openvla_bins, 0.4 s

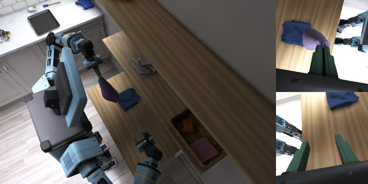R 5 292 1170, -40 -24 88, 84 -47 26, 50. L -265 -121 1204, 25 74 62, -84 48 -25, 2. Base. Camera 2236, -1 -50 -87

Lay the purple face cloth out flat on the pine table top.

128 128 128 128 128 128 117 156 166 112 117 134 125 0 128 128 128
